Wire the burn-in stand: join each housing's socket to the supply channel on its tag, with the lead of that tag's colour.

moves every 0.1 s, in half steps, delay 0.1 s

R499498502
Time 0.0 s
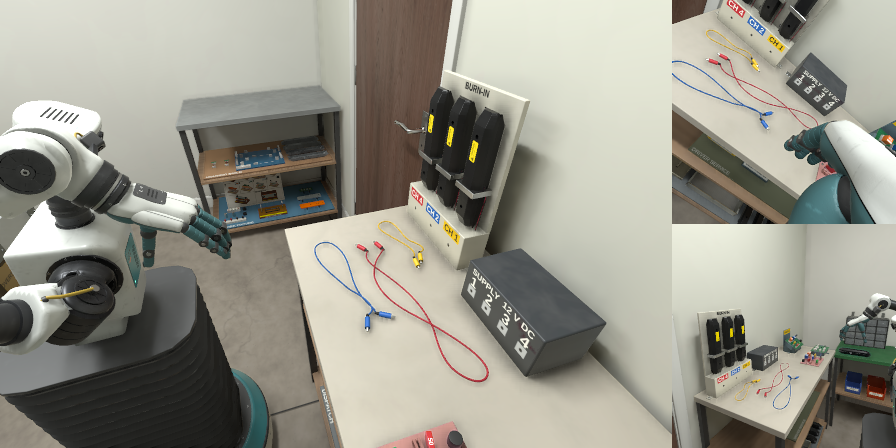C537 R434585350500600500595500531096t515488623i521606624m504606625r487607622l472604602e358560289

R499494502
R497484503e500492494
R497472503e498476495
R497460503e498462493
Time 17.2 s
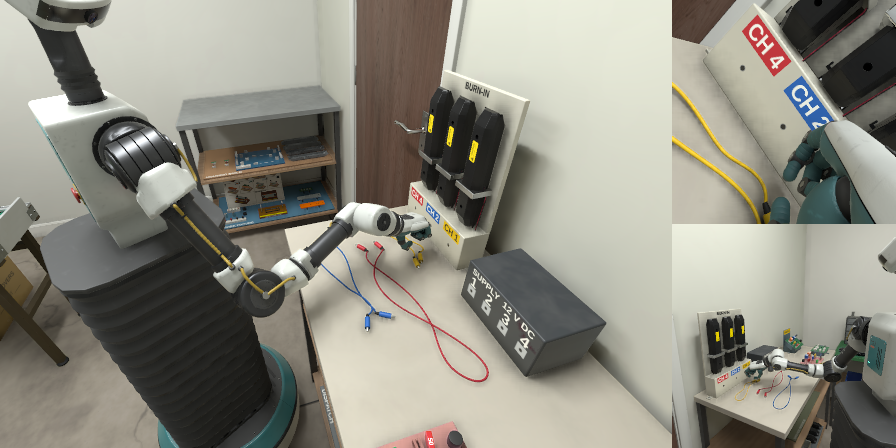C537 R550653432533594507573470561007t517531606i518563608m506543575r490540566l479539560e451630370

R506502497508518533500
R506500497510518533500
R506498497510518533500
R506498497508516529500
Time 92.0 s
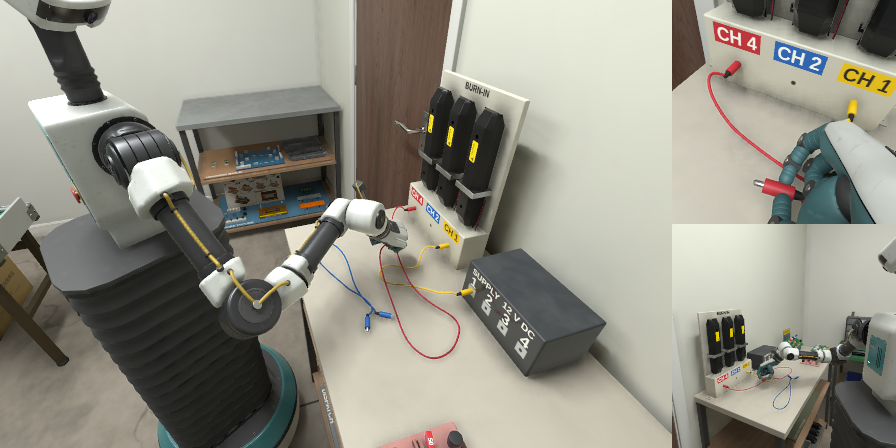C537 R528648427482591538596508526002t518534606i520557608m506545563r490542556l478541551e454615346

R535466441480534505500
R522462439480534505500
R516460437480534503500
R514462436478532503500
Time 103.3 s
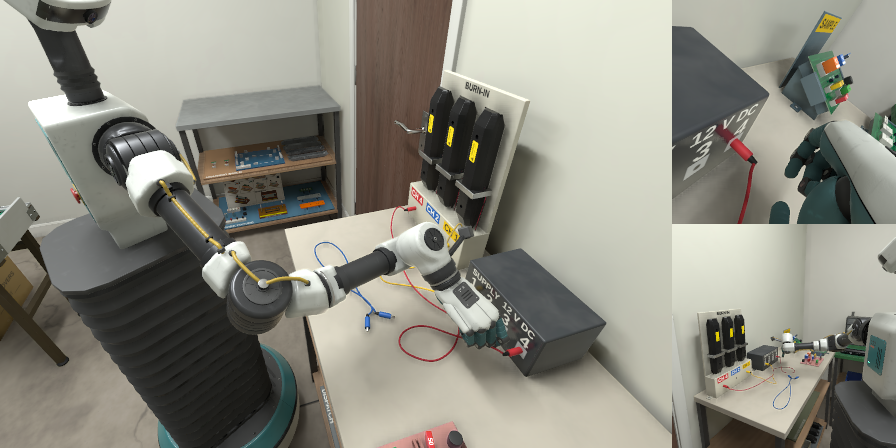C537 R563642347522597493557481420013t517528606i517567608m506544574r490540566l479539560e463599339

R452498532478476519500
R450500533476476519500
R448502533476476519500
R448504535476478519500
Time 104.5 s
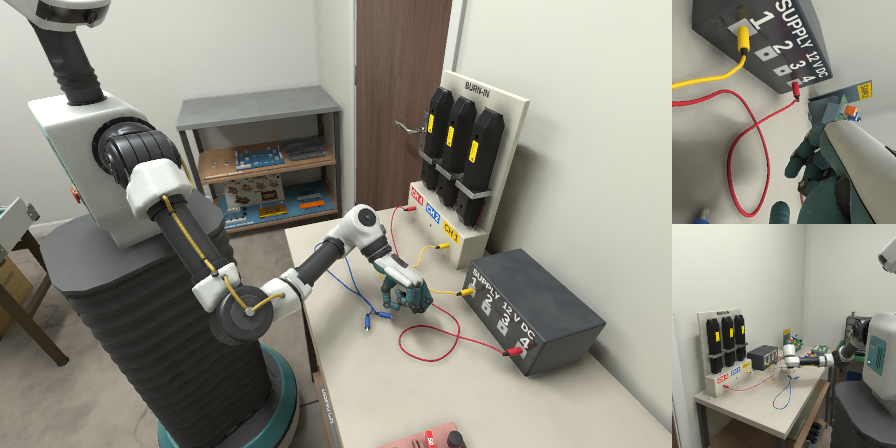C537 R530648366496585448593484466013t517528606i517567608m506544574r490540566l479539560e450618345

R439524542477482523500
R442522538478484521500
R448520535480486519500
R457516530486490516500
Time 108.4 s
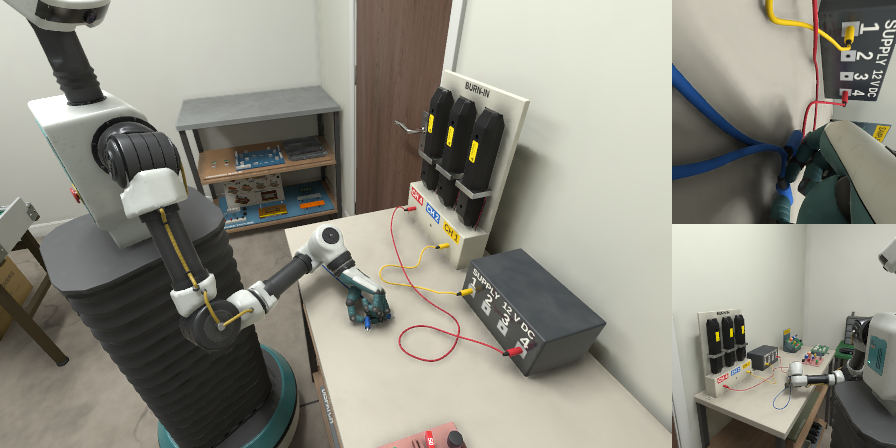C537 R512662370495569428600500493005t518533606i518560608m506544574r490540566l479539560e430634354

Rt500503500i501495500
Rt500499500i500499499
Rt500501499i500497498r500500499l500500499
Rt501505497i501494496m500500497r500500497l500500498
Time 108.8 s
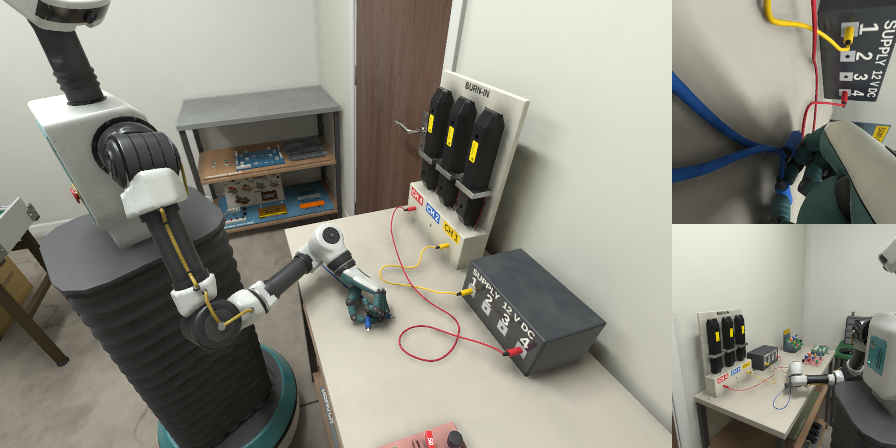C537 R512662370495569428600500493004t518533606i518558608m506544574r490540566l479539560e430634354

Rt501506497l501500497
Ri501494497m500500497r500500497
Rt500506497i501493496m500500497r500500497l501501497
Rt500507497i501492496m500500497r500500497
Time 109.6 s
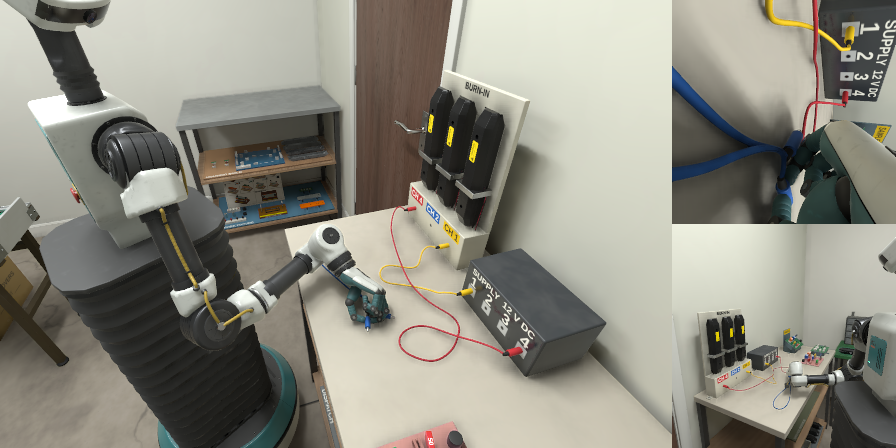C537 R512662370495569428600500493002t518534606i518558608m507544567r490540559l479540553e430634354

Rm500500497r500501498
Ri501492496m500501498l500501499
R500488502500496500500
R501470504500492502500m500501499r499501499l500501499
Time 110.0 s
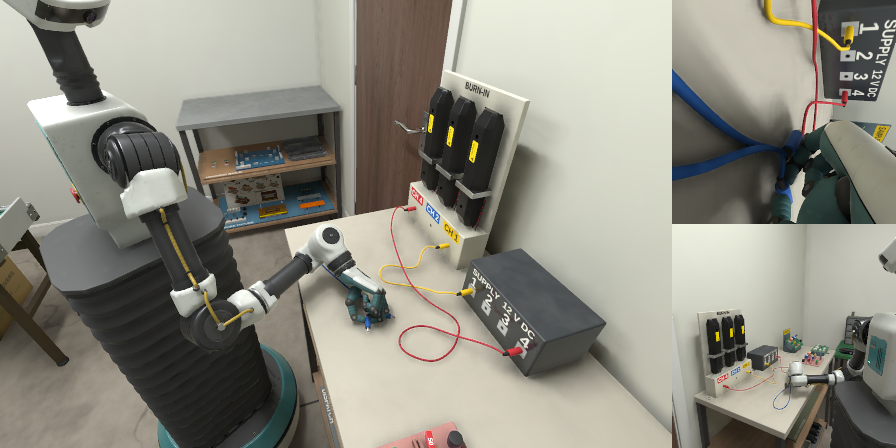C537 R512662370495569428600500493003t518534606i519558608m507545563r490541557l478541552e430634354

R503452508500482500500t500506497i501493497
R506446513500472500500t500504498i500496498r500501499
R513450523500464500500t500503499m500500501r500501500l500500501
R521458536500462500500m500499502r500501501
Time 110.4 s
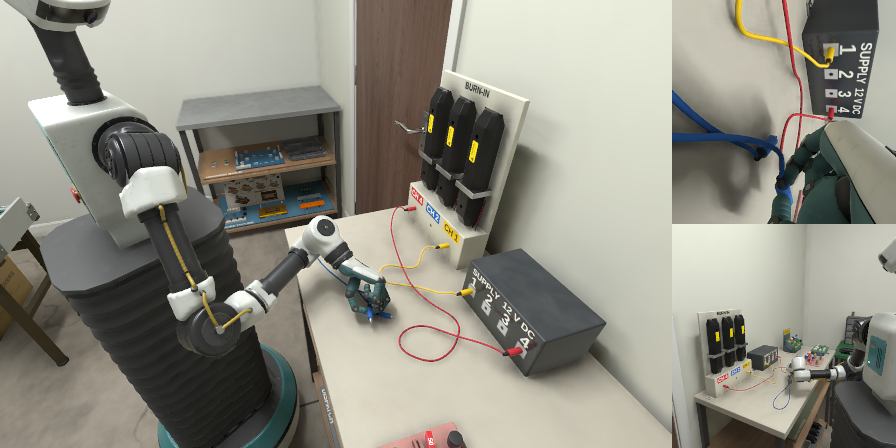C537 R513654371506569428600500508003t518534606i518558608m507545562r490542556l478542551e432630347

R528470545500462500500
R531480551500462500500r500500501
R531486553500460500500
R527490555500460500500
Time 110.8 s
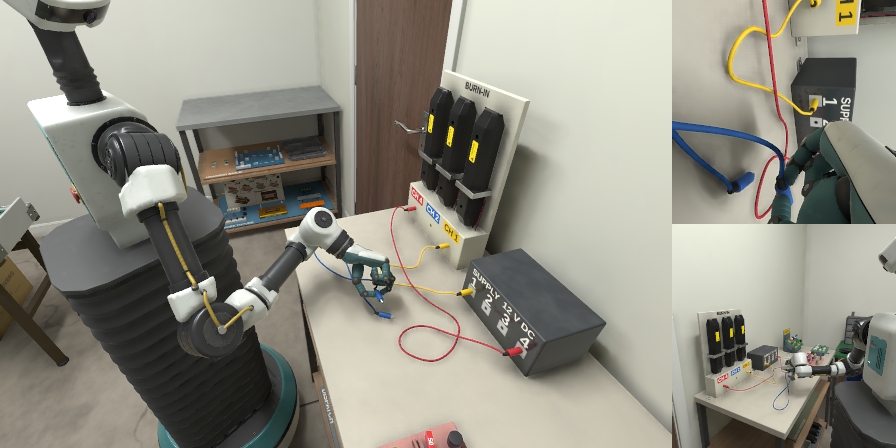C537 R520648380525569432594500535003t518534606i518558608m507544564r490542557l478542552e435626344

R523490556500460500500t500504498l501500500
R520492558500462500500i501495497r500500499
R514490561500462500500t500505497i501494497m500501499
R508492562502462500500i501495497r500501499l500500499
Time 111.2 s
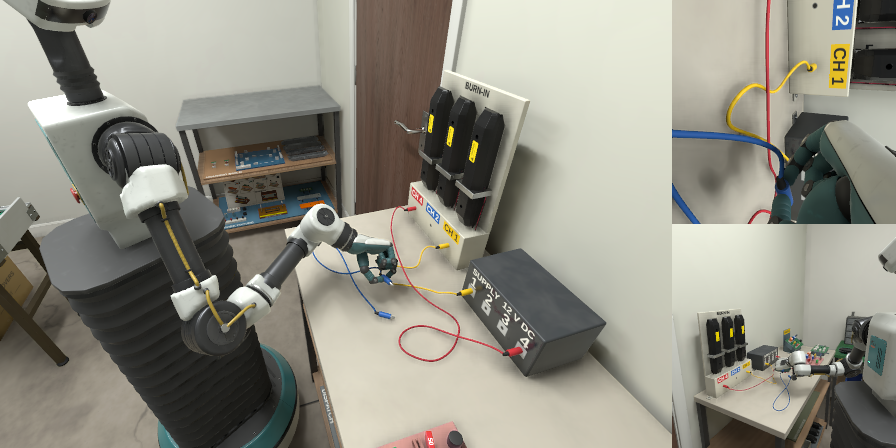C537 R525647392542569441581501559003t518534606i518558608m507544564r490542557l478542552e436627346

R504494562502460500500i501494497r500501499
R502496562500460500500t500506497i501493496m500500499
R502496562500460500500t501507497
R500500563502460500500i502492496
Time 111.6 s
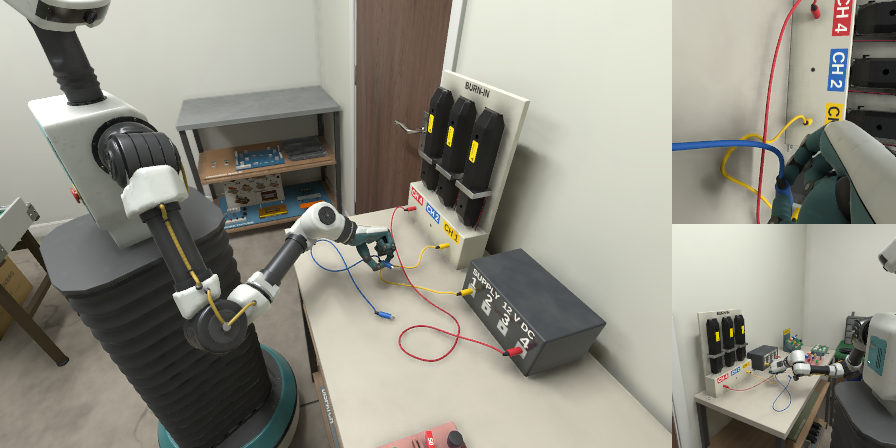C537 R527646404557569455561501579003t518534606i518558608m507545563r490543556l478542551e435629348

R500504563502460500500
R500506561500462502500
R502508560500462502500
R502514560500460500500
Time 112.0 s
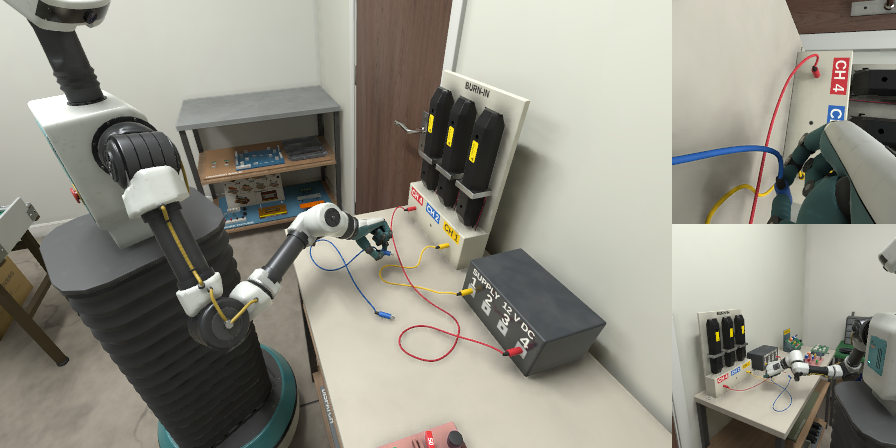C537 R527647417566570472538501593003t518534606i519557608m507545563r490543556l478542551e435631352

R501522556502460500500
R498530549502462500500
R499534536502464500500
R499538524500466500500
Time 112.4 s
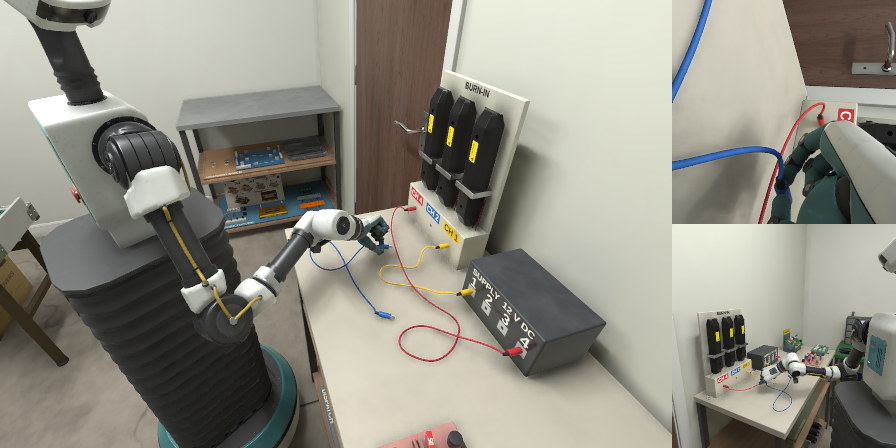C537 R528653429571570492511500599003t518534606i519557608m507545563r490543556l478542551e436632355

R500538512500474500500
R499536504500482502500t500506497i500494496
R498526502500490502500t500504498i500496498
Rt500503498i500497498m500500501
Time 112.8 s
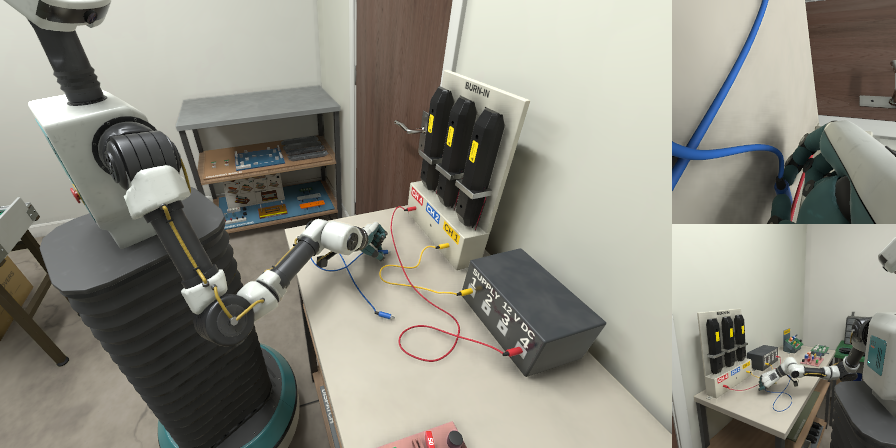C537 R528661431571570504494500600003t518534606i519558608m507545563r490543556l478542551e437631354

Rr500499501l501500501
Rm500499502
hold
Rt500501499i500498499m500500501
Rt500499500i500501500m500501499r500501499l500500499
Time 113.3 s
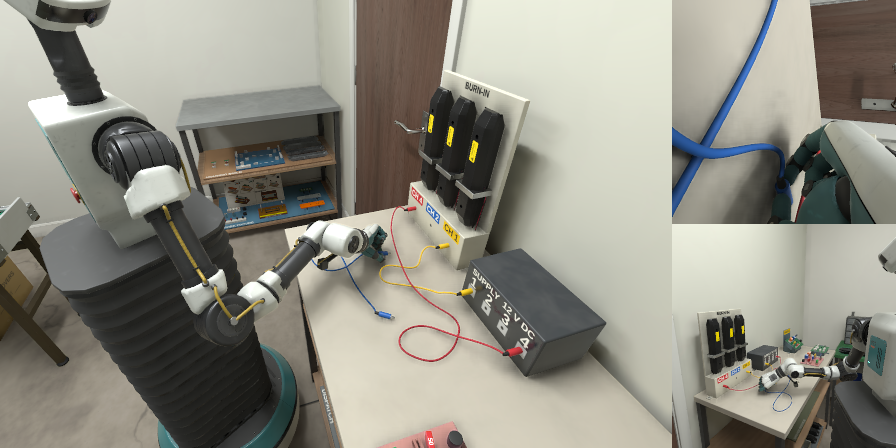C537 R528662431571570504494500600002t518534606i518558608m507544565r490542557l479542552e437631354

Rt500497501i500502500
Rt500495501i500504500
Rt500493500i499508499m500499503r500499502l500499501
Rt500496500i499506500m500499506r500498506l500499503
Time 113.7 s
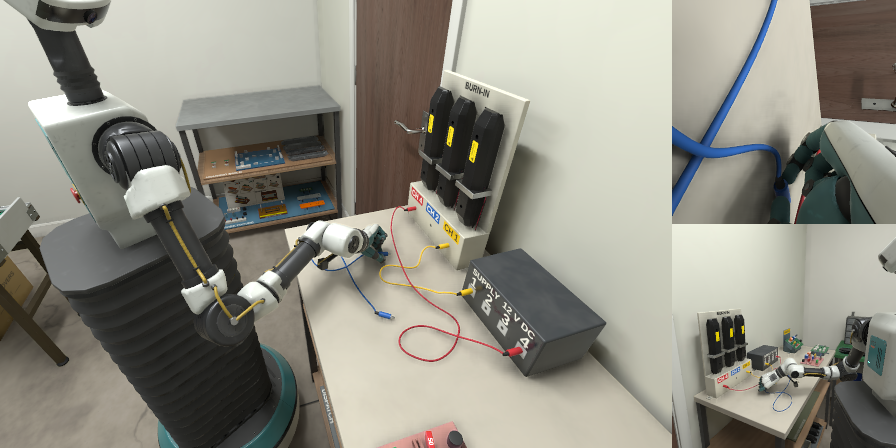C537 R528662431571570504494500600007t518531607i518560608m507545564r490543556l478542551e437631354

Rm500499507r500499504l500499503
Rt500501500i500501500m500500506l501499505
Rm500500504r500500502
Rm500500503l500500503
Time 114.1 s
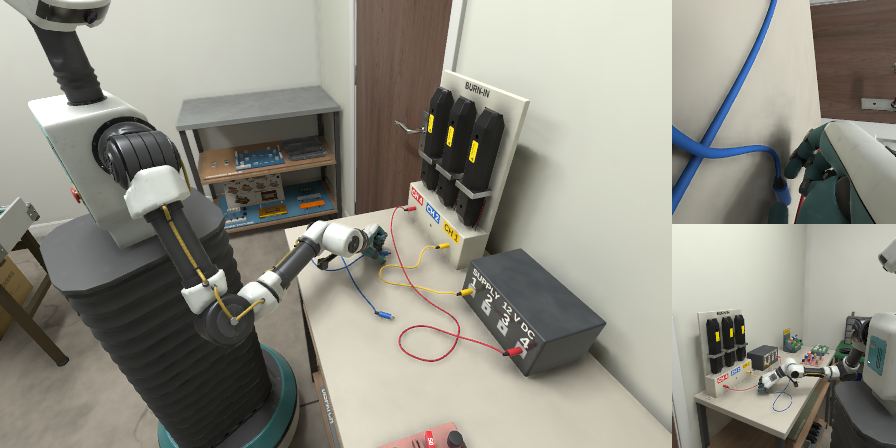C537 R528662431571570504494500600013t518527607i517566608m507544571r490542561l478540555e437631354

Rl500500502
Rr500500502l500500502
hold
R498492500502502500500r500500502
R498480500506508499500r500499501
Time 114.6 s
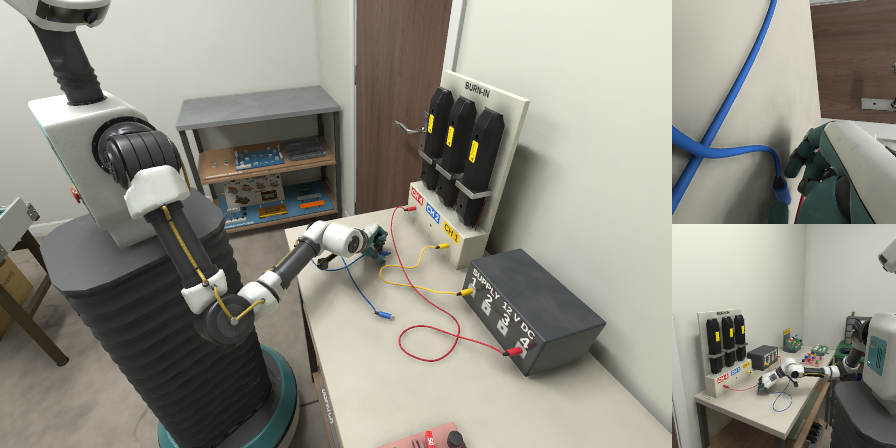C537 R528662431571570504494500600013t518528607i518567608m507544574r490541564l479540559e437631354

R498478502512516500500r500499501
R498484502517524504500l500499500
R498492500521530505500
R498492500523532503500
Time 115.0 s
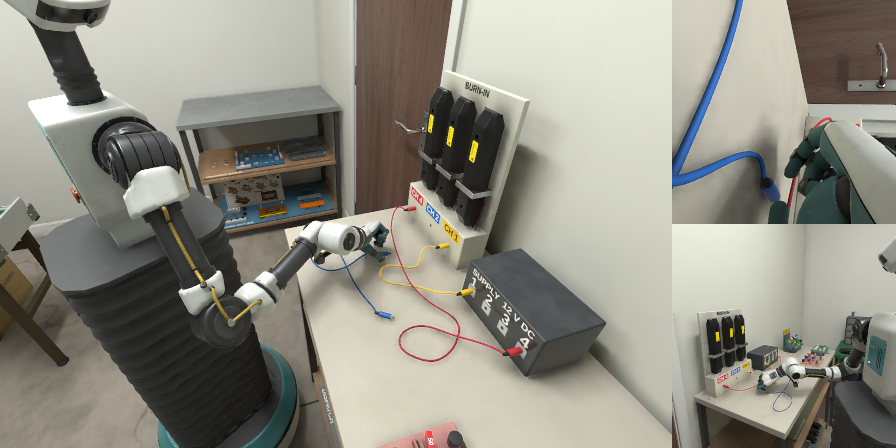C537 R528658431570571502507491599013t518528606i518567608m507544574r490540566l478539559e435632354

R498494500525532503500
R500492502525532503500
R500492502523532505500
R498492502523532505500
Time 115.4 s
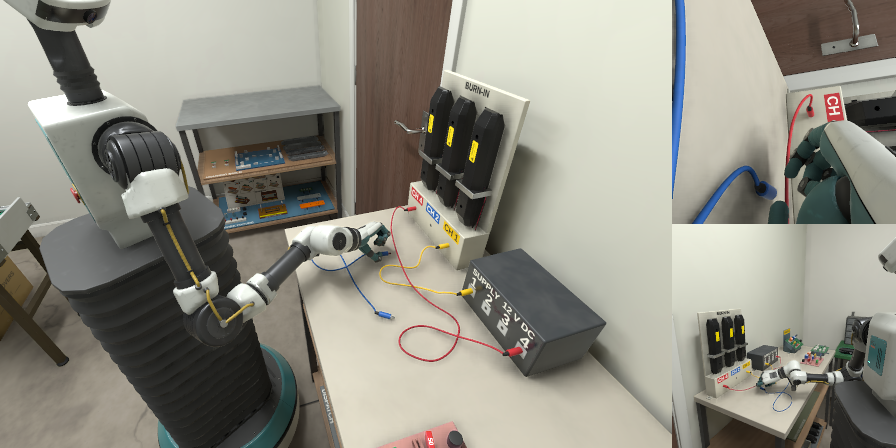C537 R528658431568573498529475592013t518528606i518567608m507544574r490540566l478539559e430635357

R498492500523532503500
R498492500525532503500
R500492502525532503500
R500492502525532503500
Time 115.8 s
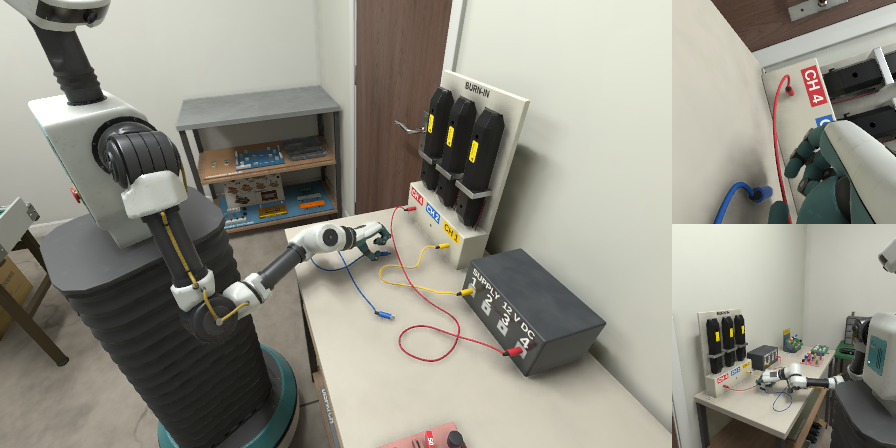C537 R528656430565576496550461578013t518528606i518567608m507544574r490540566l478539559e425638362

R498492500523532505500
R498492500523534505500
R498492500523534505500
R498494502525532503500
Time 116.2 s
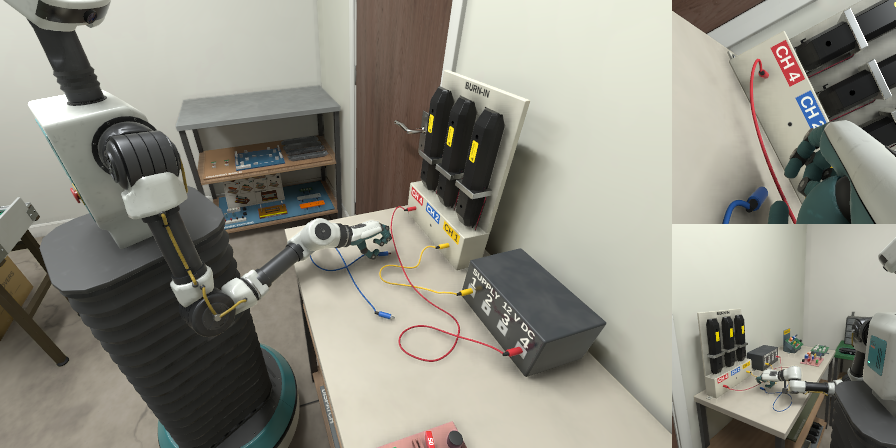C537 R527656430562579494567452557013t518528606i518567608m507544574r490540566l478539559e422641368

R498492500525532503500
R498494500525532503500
R498492500523532505500
R496492501523532505500
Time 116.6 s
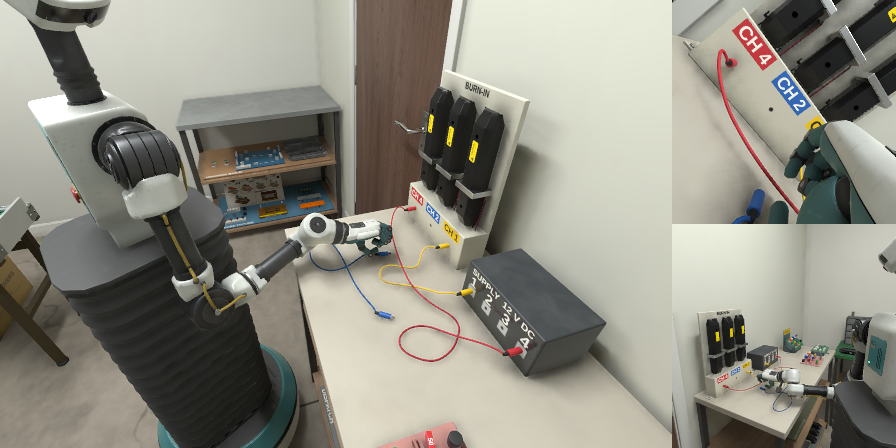C537 R527655430558581495578446531013t518528606i518567608m507544574r490540566l478539559e420642374

R496492502523532505500
R496494501523532503500
R498492500525532503500
R496494501525532505500
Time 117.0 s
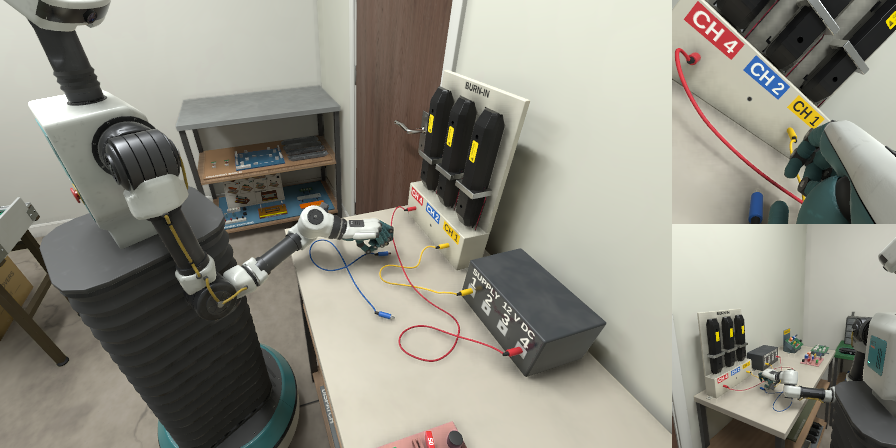C537 R527654430554584496584446504013t518528606i518567608m507544574r490540566l478539559e419644381

R496492502523532505500
R496492501523534505500
R496494501523534505500
R494494499523532505500
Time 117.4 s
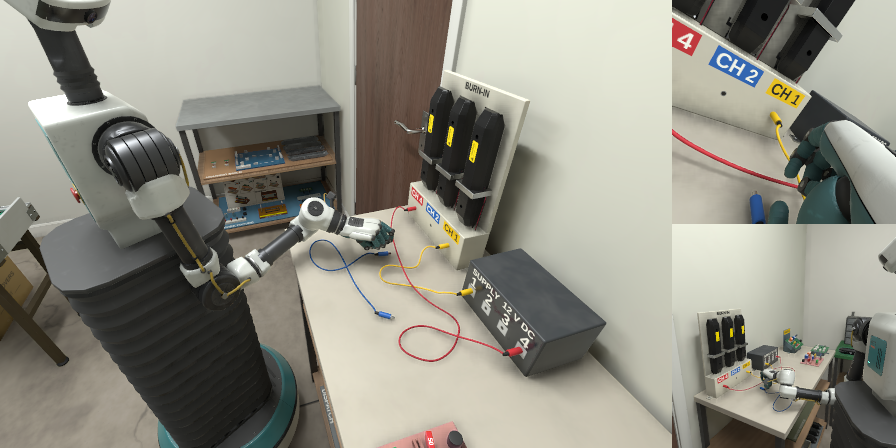C537 R526653430551586498583450475013t518528606i518567608m507544574r490540566l478539559e419644388

R494494501523532503500
R494496499523532503500
R492498499525532505500
R492498499525532505500
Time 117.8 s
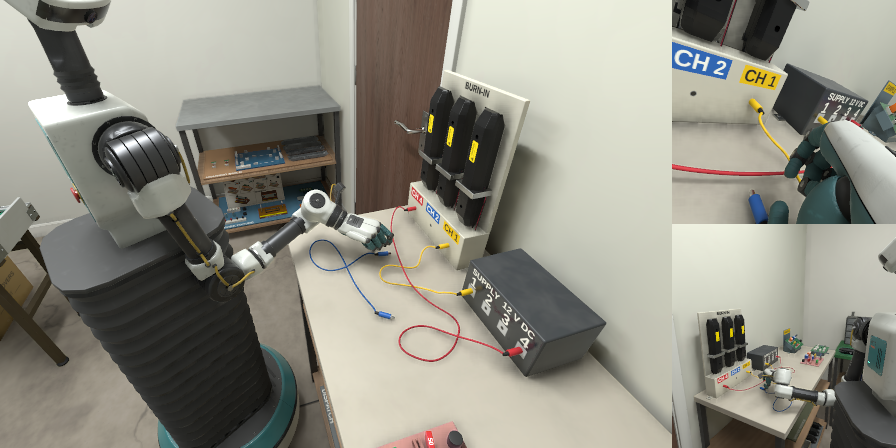C537 R525653429548588501576459449013t518528606i518567608m507544574r490540566l478539559e421643395

R492498501523532505500
R494500501523532505500
R494500501523532505500
R494500501523532505500
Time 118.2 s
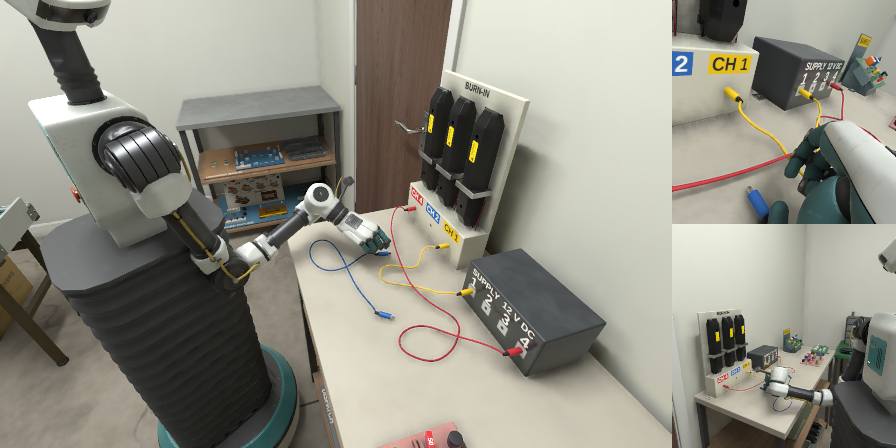C537 R524653429546588506563472427013t518528606i518567608m507544574r490540566l478539559e423642400

R492500499523532503500
R492500499525532503500
R494502501523530505500
R496500501521528505500
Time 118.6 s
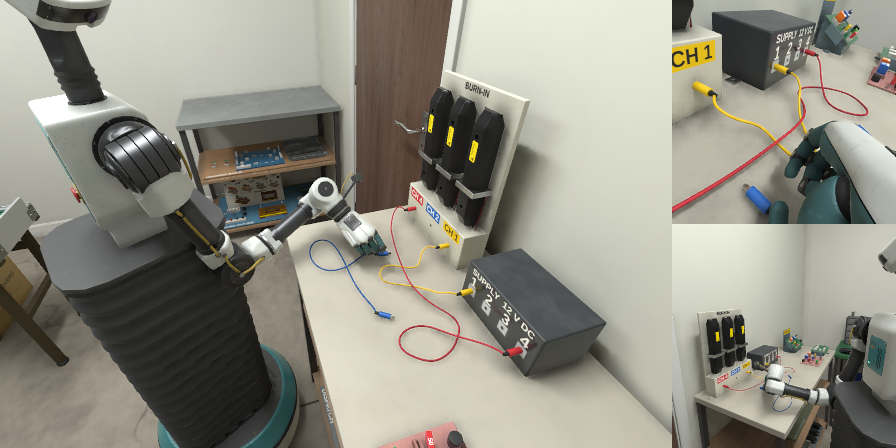C537 R523654429546588511545488412013t518528606i518567608m507544574r490540566l478539559e426641404

R496500501517524504500
R494498501512518502500
R496498501508512501500
hold
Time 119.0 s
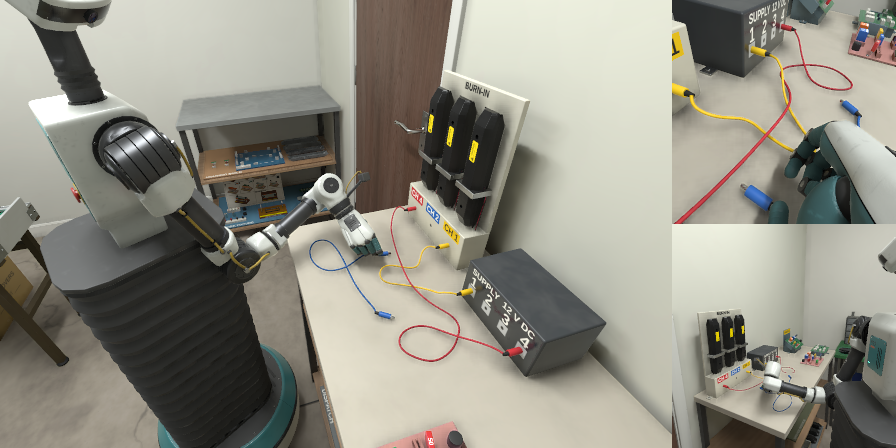C537 R522654430546588514531499405013t518528606i518567608m507544574r490540566l478539559e429640406

hold
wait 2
R496496501
R496496499
hold
